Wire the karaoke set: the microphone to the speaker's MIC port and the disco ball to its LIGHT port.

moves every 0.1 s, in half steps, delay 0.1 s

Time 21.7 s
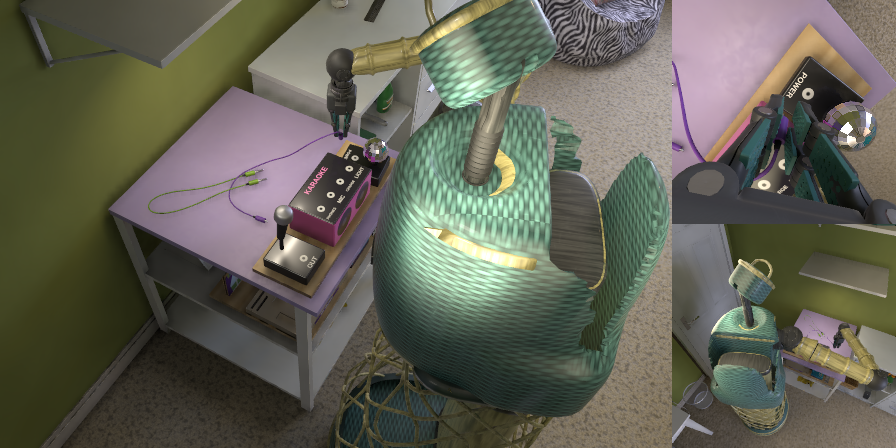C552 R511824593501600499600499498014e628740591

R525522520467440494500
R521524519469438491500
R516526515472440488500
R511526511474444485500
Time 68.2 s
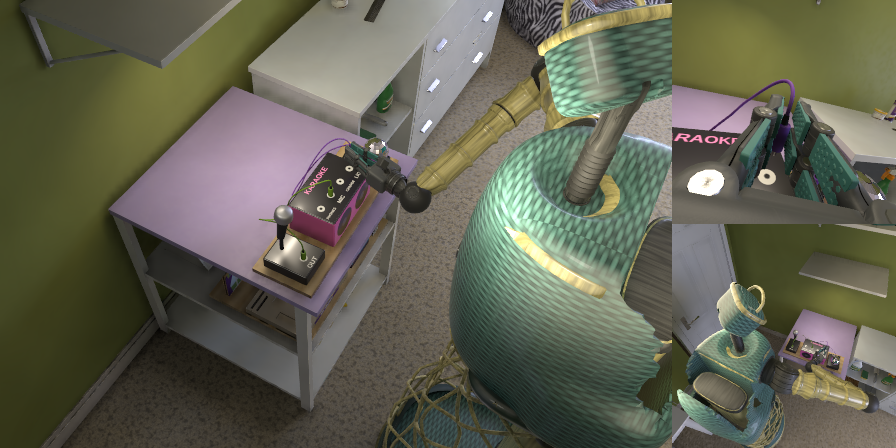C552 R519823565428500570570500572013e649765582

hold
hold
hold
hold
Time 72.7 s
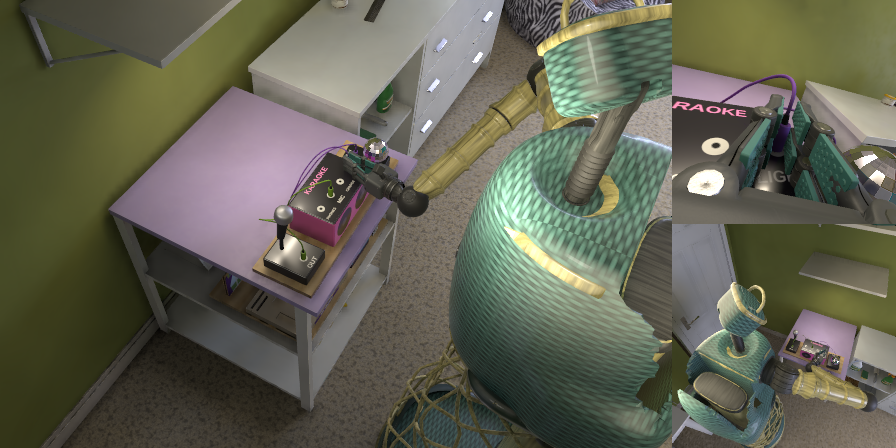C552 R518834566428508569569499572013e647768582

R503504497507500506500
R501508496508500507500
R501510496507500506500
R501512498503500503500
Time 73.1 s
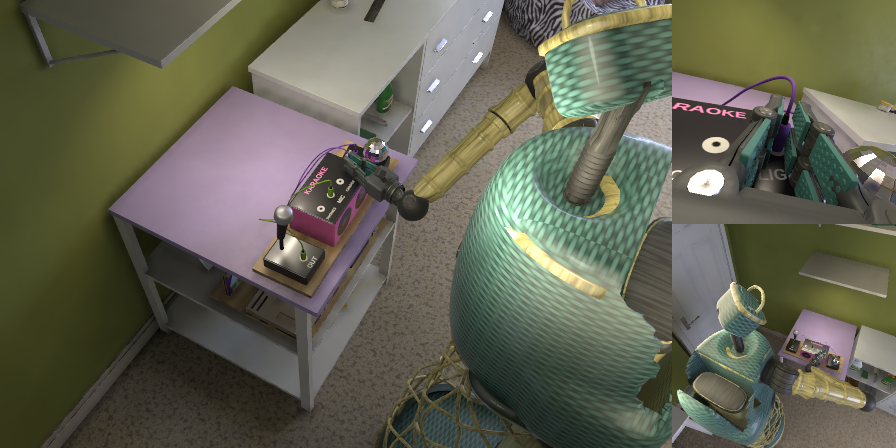C552 R519834565428501570570499572013e646770581

R501512498
R500508500
R500504500
hold
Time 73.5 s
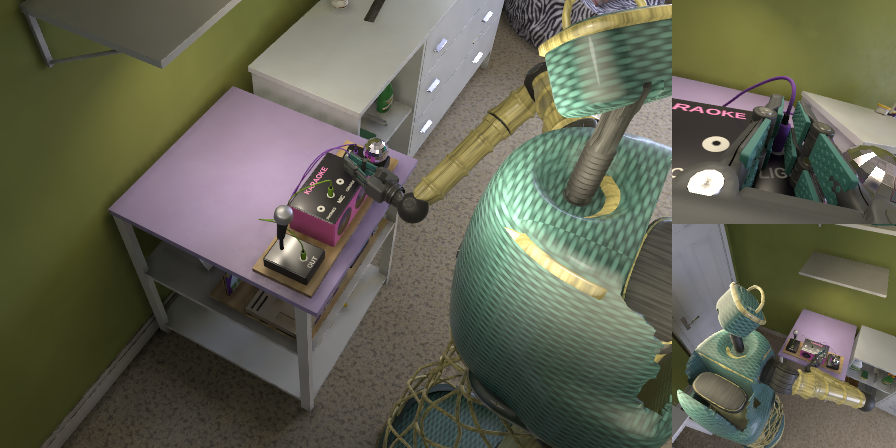C552 R519834565428499570570499572013e646771581

hold
R500502500500500500518
hold
hold
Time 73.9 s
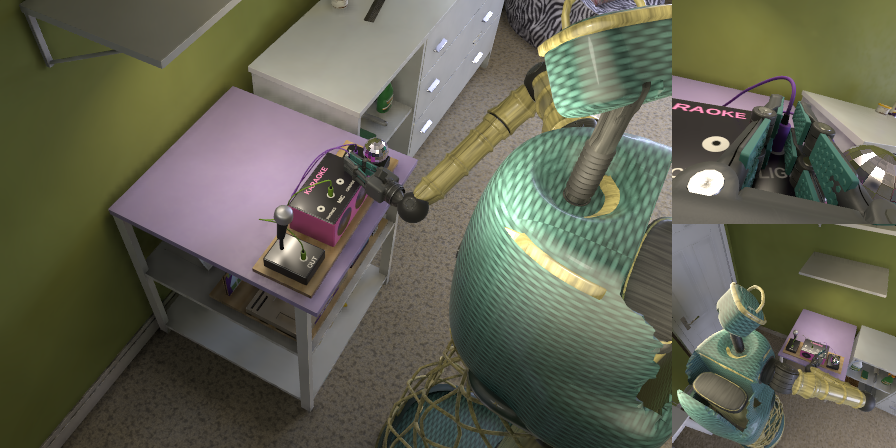C552 R519834565428499570570499572020e646771581

R499500498
R502496494
R507492492
R515480486
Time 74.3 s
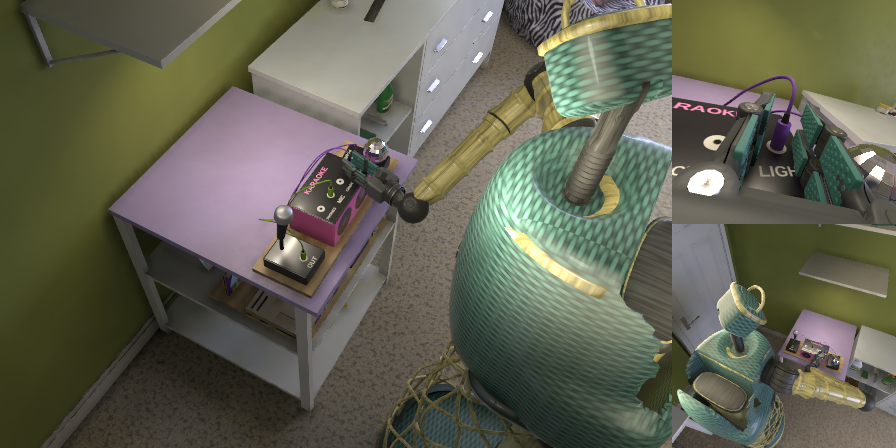C552 R519834565428499570570499572031e646771581

R523464478
R527436473500500500517e532474503
R528404471e540460506
R525388474e539448510
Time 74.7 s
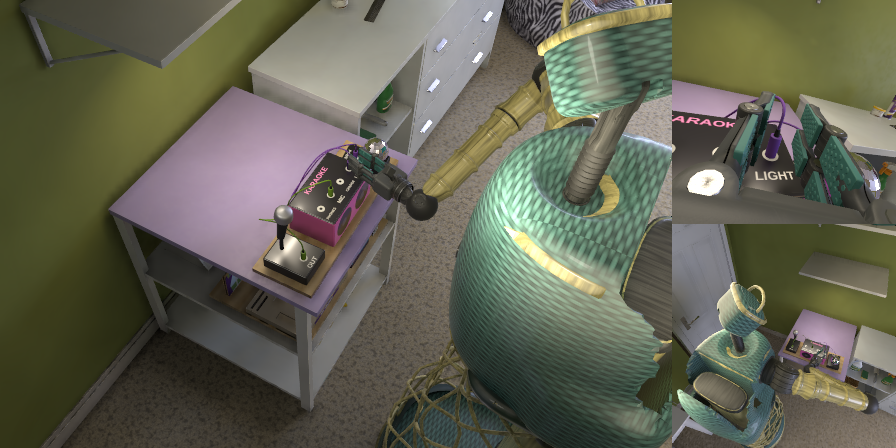C552 R524824560428500569569499572036e650767582

R518390480e534448510
R512412487
R507444492
R503470497
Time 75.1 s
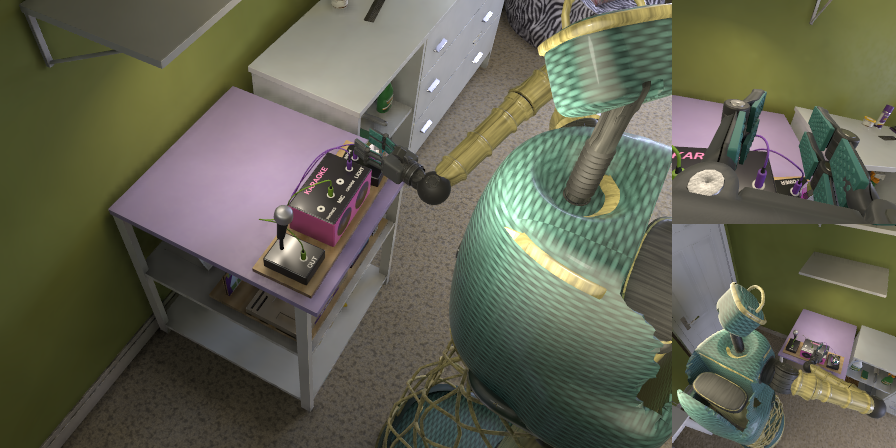C552 R528804556428500569569499572048e658756583

R501488498
hold
hold
hold
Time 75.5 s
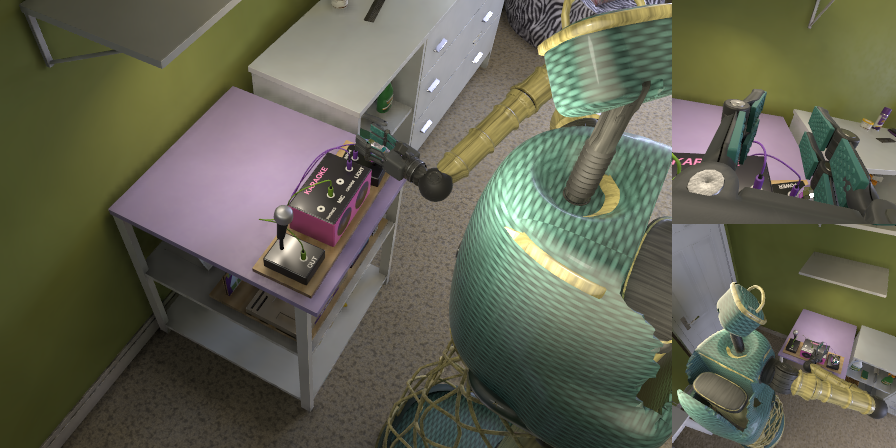C552 R529800556428500569569499572048e659754584

hold
hold
hold
hold
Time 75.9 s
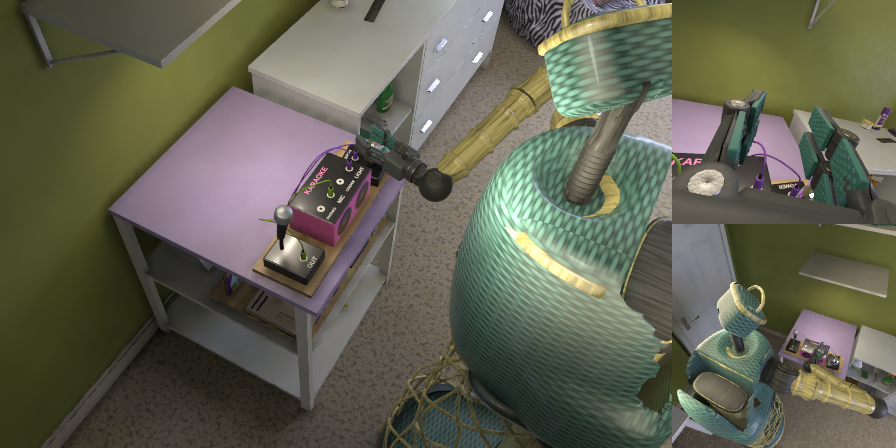C552 R529800556428500569569499572048e659755584

hold
hold
hold
hold
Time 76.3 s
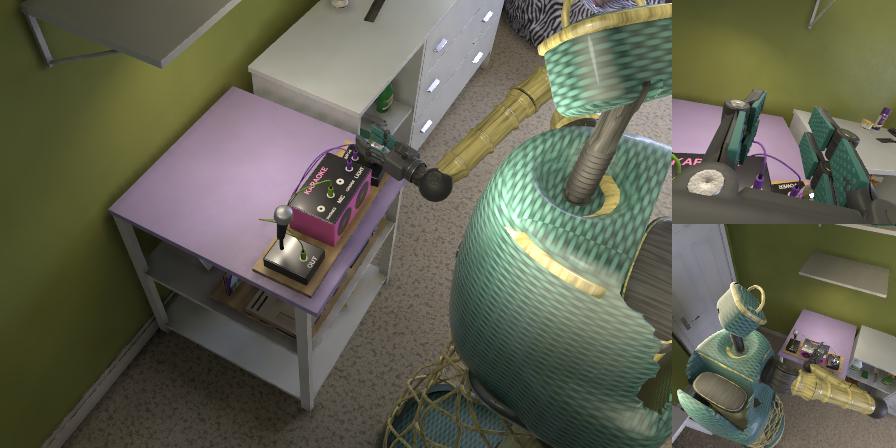C552 R529800556428500569569499572048e659755584

done
